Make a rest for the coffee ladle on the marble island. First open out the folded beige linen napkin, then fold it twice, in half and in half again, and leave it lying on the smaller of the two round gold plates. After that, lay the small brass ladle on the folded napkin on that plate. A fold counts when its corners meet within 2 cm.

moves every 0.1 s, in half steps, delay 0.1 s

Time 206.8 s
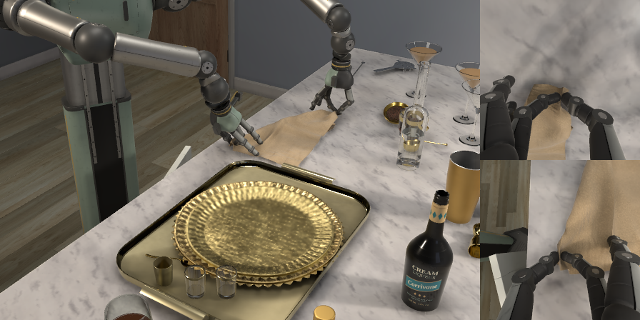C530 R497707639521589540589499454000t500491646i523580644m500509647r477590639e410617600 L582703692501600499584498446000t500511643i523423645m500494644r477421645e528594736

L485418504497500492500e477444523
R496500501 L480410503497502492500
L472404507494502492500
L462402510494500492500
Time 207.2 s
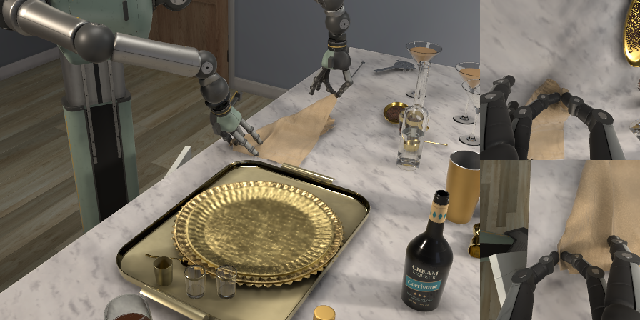C530 R497707639521589540589499454000t500491646i523580644m500509647r477590639e410617600 L579685693507600495584491446000t500511643i523423645m500494644r477423645e521580743

L456404512495500494500
L454404513495500494500
L453406512495500494500
L453406512495500494500
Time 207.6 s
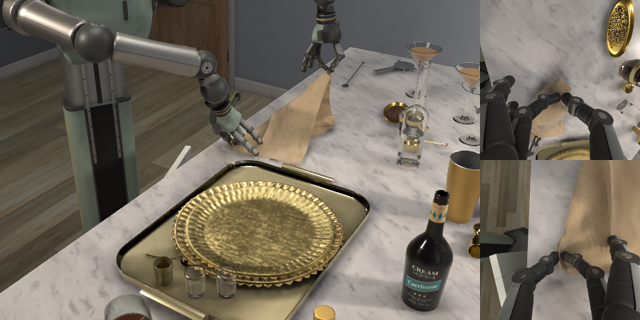C530 R497707639521589540589499454000t500491646i523580644m500509647r477590639e411617600 L570664695513599491583484447000t500511643i523423645m500494644r477423645e508567753

L446410515
L436420520
L430432522502500503500
L427444524504500505500e457488526
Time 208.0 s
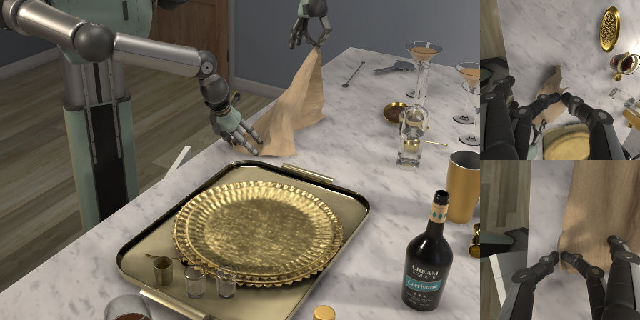C530 R497707640521589540589499454000t500491646i523580644m500508647r477590639e411617600 L558646699516598490583481447000t500511643i523423645m500494644r477423645e494559760

L436456520505500506500e473502527
L454470516502502506500
Rt500523488i500499500m500468481 L473482508501502504500
Rt500517492m500476488r500498501 L487492503
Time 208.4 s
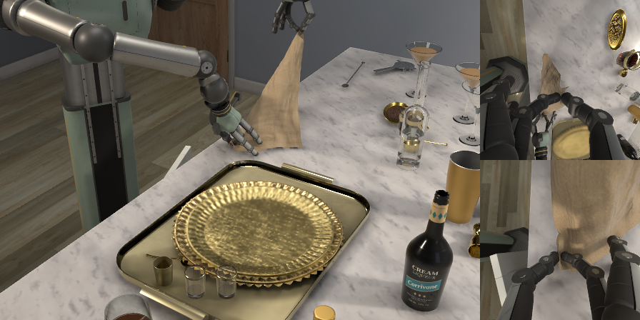C530 R497707640521589540589500454000t500491646i523580645m500508647r477590640e411618600 L547638703512599492583485446000t500511643i523423645m500494644r477423645e488558765

Rt500513494i500498500m500481491 L494498499501500502500
Ri500498501
Rt500516493m500478489r500497502
Rt500518491m500475487r500496502
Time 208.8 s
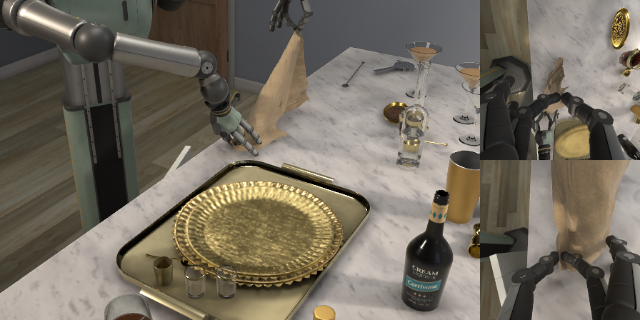C530 R497707639521589540589500454000t500491646i523578645m500509647r477589640e411618600 L546638703511599492583486446000t500511643i523423645m500494644r477423645e488558765

Rt500520490m500472485
Rm500471484
Rt500522488m500468481r500495503
Rt500524486m500465478r500494503
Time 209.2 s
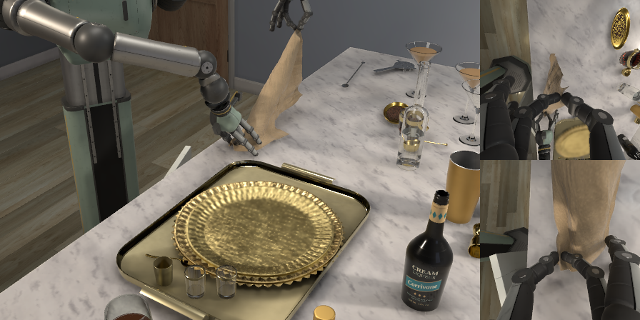C530 R497707639521589540589500454000t500491646i523577646m500508647r477587641e411617600 L546638703511599492583486446000t500511643i523423645m500494644r477423645e488558765

Rt500525486
hold
Rr500494503
Rr500494503
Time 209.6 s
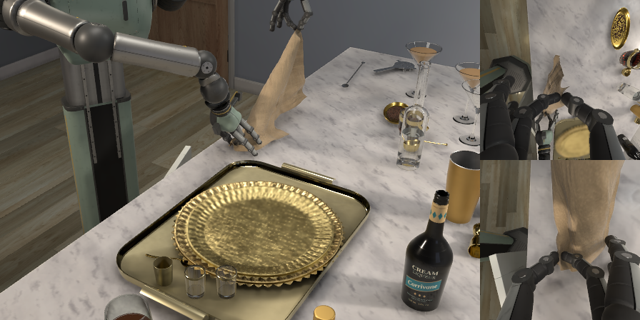C530 R497707639521589540589499454000t500491646i523577646m500508647r477585641e411617600 L546638703511599492583486446000t500511643i523423645m500494644r477423645e488558765

Rr500494503
Rr500494503
Rr500494503
hold
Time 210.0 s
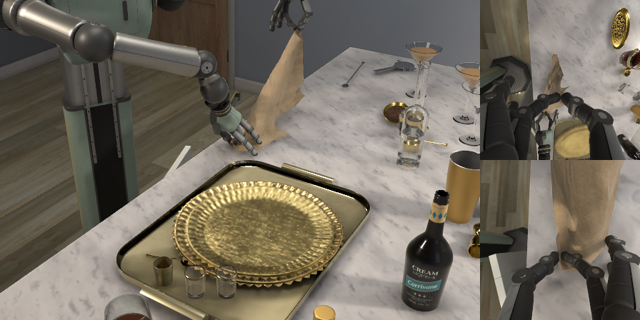C530 R497707639521589539589499454000t500491646i523577646m500508647r477584642e411617600 L546638703511599492583486446000t500511643i523423645m500494644r477423645e488558765

Rr500494503
hold
hold
hold
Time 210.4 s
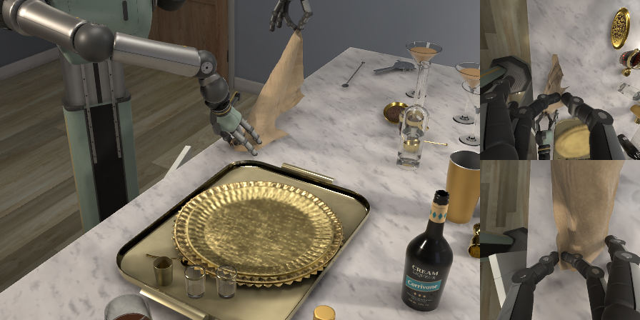C530 R497707639522589539589499454000t500491646i523577646m500508647r477584642e411617600 L546638703511599492583486446000t500511643i523423645m500494644r477423645e488558765

Rr500494503
hold
hold
hold
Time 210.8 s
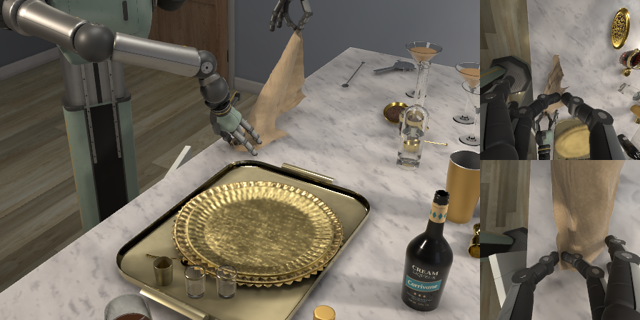C530 R497707639522589539589499454000t500491646i523577646m500508647r477584642e411617600 L546638703511599492583486446000t500511643i523423645m500494644r477423645e488558765

hold
hold
hold
L481498512501500502500
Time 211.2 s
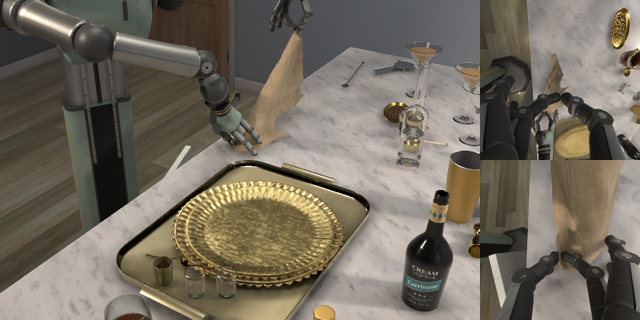C530 R497707639522589539589499454000t500491646i523577646m500508647r477584642e411617600 L546638703511599492583486446000t500511643i523423645m500494644r477423645e488558765

L463500527502500503500
Rr500494503 L444504542505500506500
L439510548506500508500
L468530533505500506500
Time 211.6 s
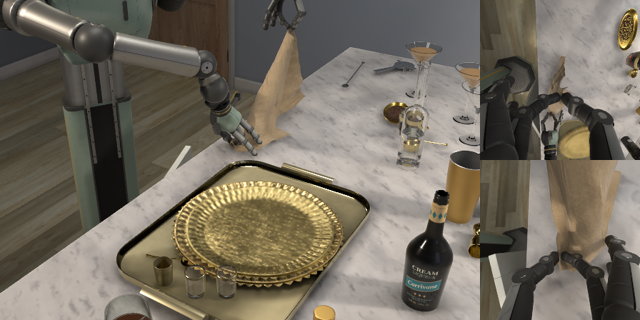C530 R497707639522589539589499454000t500491646i523577646m500508647r477584642e410617600 L538639709508600495584491446000t500511643i523423645m500494644r477423645e481558770

L504554512504500505500
L538566490
L557566478
L563564473
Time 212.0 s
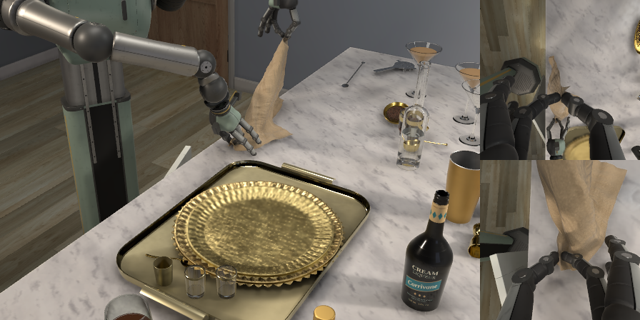C530 R497707639522589539589499454000t500491646i523577646m500508647r477582643e410617600 L540651711505600497584494446000t500511643i523423645m500494644r477423645e491563767

L565560472498500497500
L565560472
L562558472498500494500
L563558470
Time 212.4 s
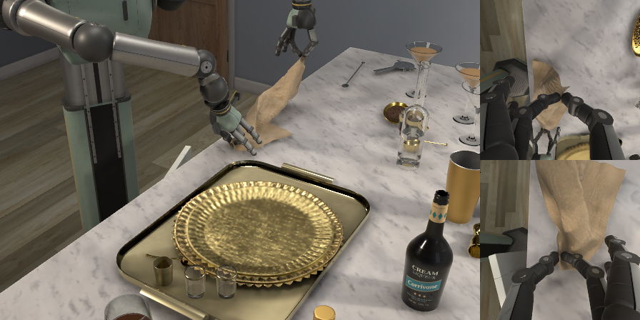C530 R497707639522589539589498454000t500491646i523577646m500508647r477581643e410617600 L555665704505600496584493446000t500511643i523423645m500494644r477423645e505571760

L563558470498498494500
L559558471
L553554474496500495500
L549550474
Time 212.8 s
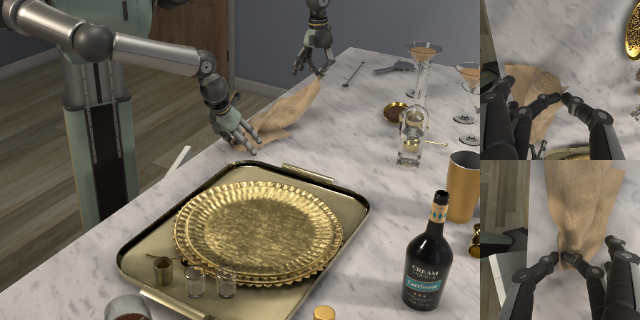C530 R497707639522589539589498454000t500491646i523577646m500508647r477581643e410617600 L569678698508600495584490446000t500511643i523423645m500494644r477423645e517581752

L545546477498500494500
L544548475
L544548475498500494500
L543550477
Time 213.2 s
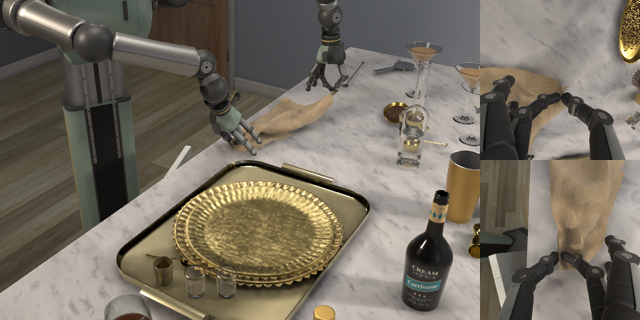C530 R497707639522589539589498454000t500491646i523577646m500508647r477581643e410617600 L580689692511599493583487446000t500511643i523423645m500494644r477423645e524594747

L544546475496500495500
L544548478496498495500
L541548481e512640463
L529544482500500497500
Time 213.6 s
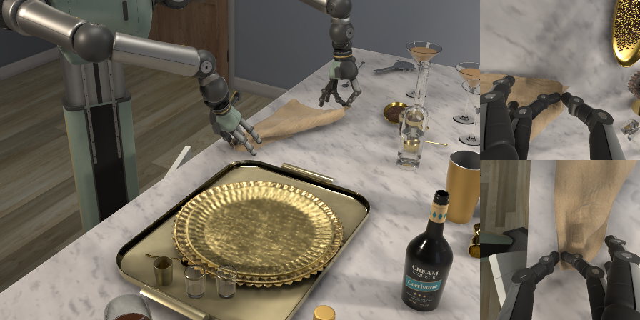C530 R497707639522589539589498454000t500491646i523577646m500508647r477581643e410617599 L591700687513599491583484447000t500511643i523423645m500494644r477423645e528620741

L522528480
L510512490
hold
hold
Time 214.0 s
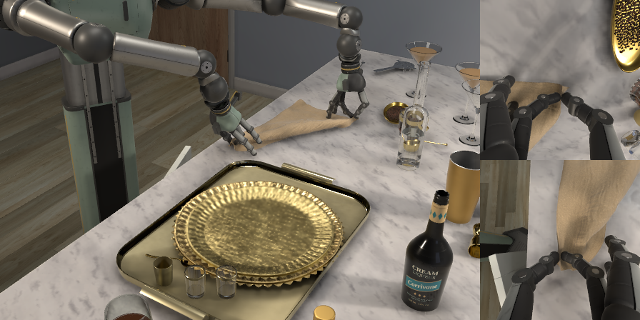C530 R497707639522589539589498454000t500491646i523577646m500508647r477581643e410617599 L595706684514599491583483447000t500511643i523423645m500494644r477422645e529627736

L497498502499500498500
hold
hold
hold
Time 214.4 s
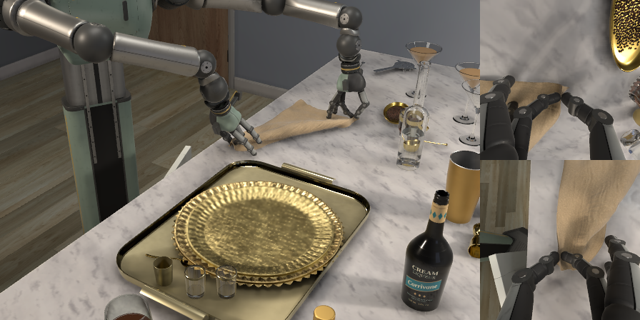C530 R497707639522589539589499454000t500491646i523577646m500508647r477581643e410617600 L595706684515598491583483447000t500511643i523423645m500494644r477422645e529626736

Lt500485493i500497499m500522488r500498499
Lt500497498i500488494m500507496r500488494
Lt500510501i500485492m500489502r500482490
Lt500515502i500482489m500482503r500483490
Lt500516502i500485489m500480503r500487491
Lt500509501i500490492m500489501r500491493
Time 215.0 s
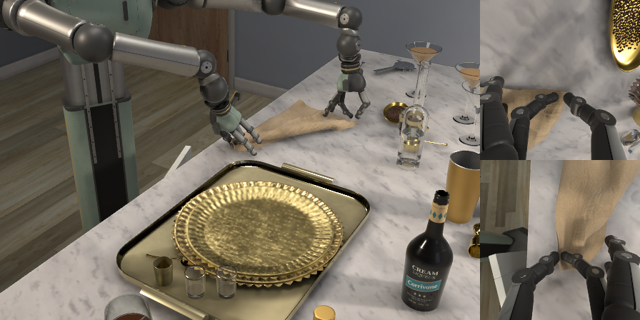C530 R497707639522589539589498454000t500491646i523577646m500508647r477581643e410617600 L595706684515598491583483447020t500520644i523404635m500482646r477404635e529626736

hold
Li500496496
hold
hold
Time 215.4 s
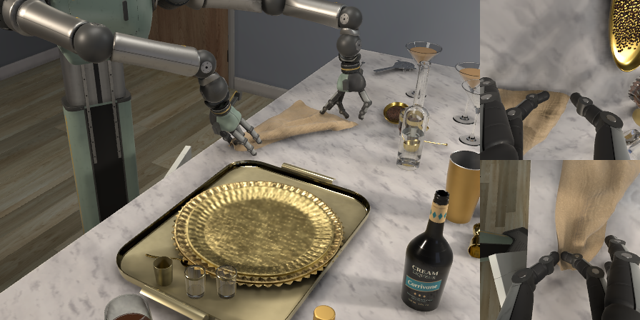C530 R497707639522589539589498454000t500491646i523577646m500508647r477581643e410617600 L595706684515598491583482447033t500526645i523401632m500475646r477398629e529626736

Li500498498
L496496501e502496496
L496494501e503494495
L497490502e503496495
L496488501i500498498e502496496
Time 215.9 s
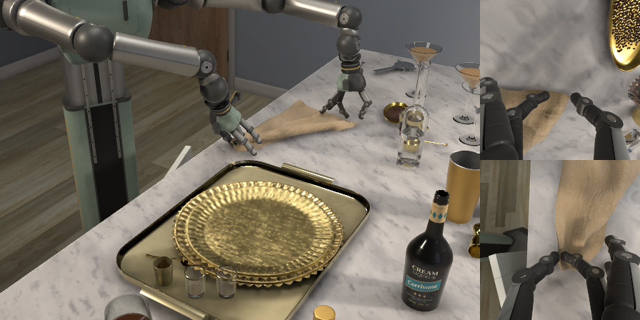C530 R497707639522589539589499454000t500491646i523577646m500508647r477581643e410617600 L595705684515598491583483447033t500526645i523402633m500475646r477398629e529625736

L496480501
L497472502
L497464502i500497498
L489466506501500502500
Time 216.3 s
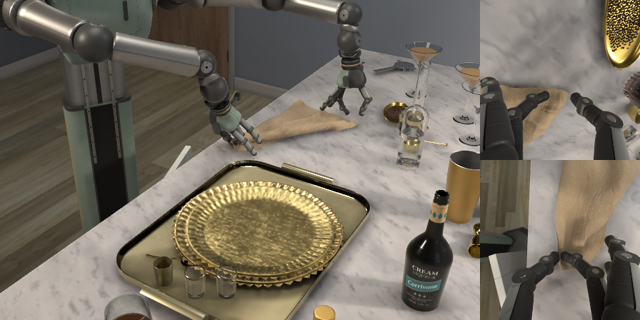C530 R497707639522589539589499454000t500491646i523577646m500508647r477581643e410617600 L595701684515598491583482447033t500526645i523403634m500475646r477398629e529622737

L474476513504500505500i500496497
L471486515505500506500i500496496e501482504
L476490514505500506500
L479492512502500506500i500497497
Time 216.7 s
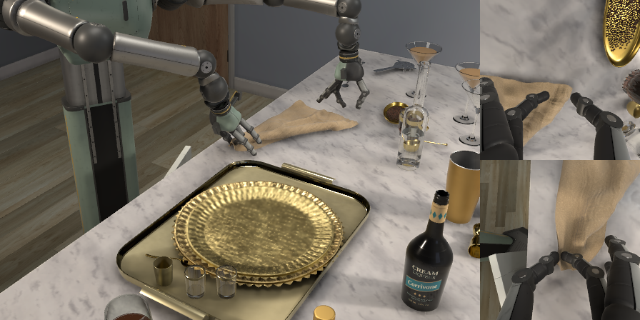C530 R497707639522589539589498454000t500491646i523577646m500508647r477582643e410617600 L591696686511599493583487446033t500526645i523400632m500475646r477398629e529618738

L477494510502500506500i500498498
L479494512502500503500e501490504
L480492510502500503500e501486504
L480490510502502503500e501488502
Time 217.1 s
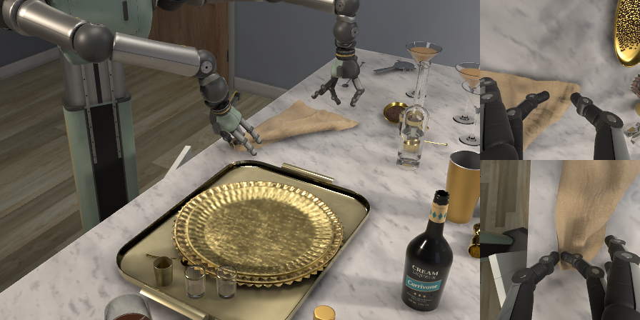C530 R497707639522589539589499454000t500491646i523577646m500508647r477581643e410617600 L587695688508600495584491446033t500526645i523402633m500475646r477398629e528615740

L480492510504502505500i500497498e501494502
L480494513e500496503
L482494509501500502500i500496496e499498506
L485498510501500502500e498496504
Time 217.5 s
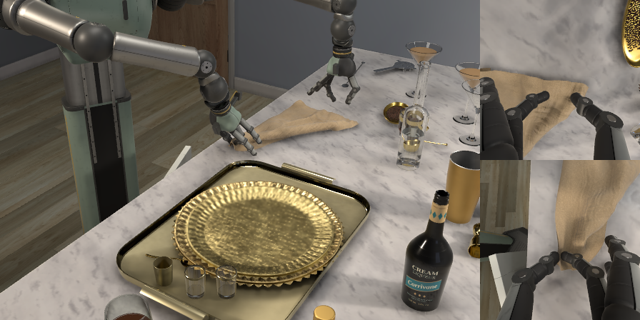C530 R497707639522589539589498454000t500491646i523577646m500508647r477581643e410617600 L583694691506600497584494445033t500526645i523400631m500475646r477398629e528612742

L483500511501498504500
L482502509
L482500509501500502500
L483496508
